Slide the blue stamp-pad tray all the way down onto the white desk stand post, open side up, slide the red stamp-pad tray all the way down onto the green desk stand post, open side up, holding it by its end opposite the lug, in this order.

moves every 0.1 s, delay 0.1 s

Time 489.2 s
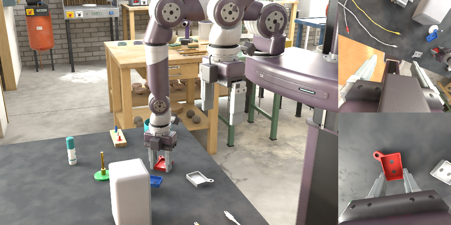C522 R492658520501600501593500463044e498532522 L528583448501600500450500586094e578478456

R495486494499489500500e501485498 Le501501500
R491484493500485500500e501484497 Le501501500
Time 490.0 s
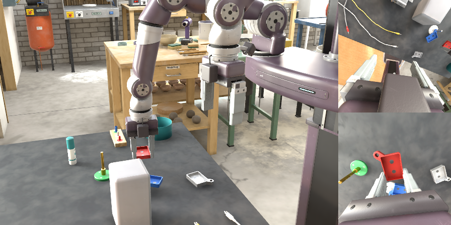C522 R477642511501600501597499524044e500520519 L528583448501600500450500586094e579479456

R472484489500471500500
R476489491500474500500
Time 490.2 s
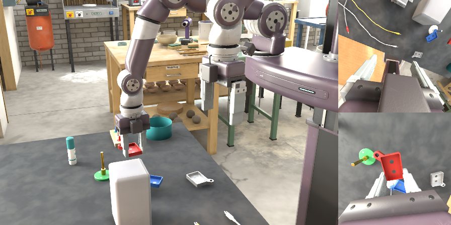C522 R470638508501600501589498546044e500520519 L528583448500600500450500586094e579479456

R482496494500478501500
R489501497500484501500
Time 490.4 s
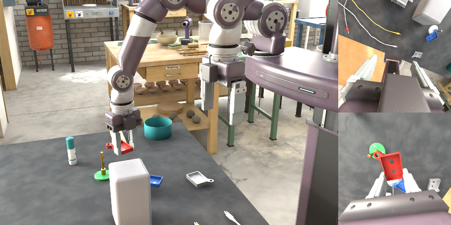C522 R464635506501600502577498564044e500521518 L528583448500600500450500586094e579479456

R496501499
R500500500
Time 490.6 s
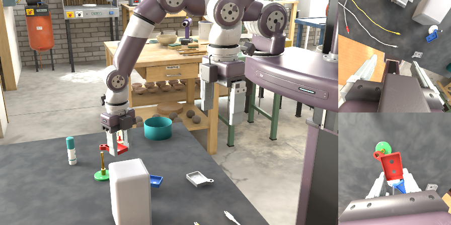C522 R461635505501600502568498573044e500522518 L528583448500600500450500586094e579479456

hold
hold
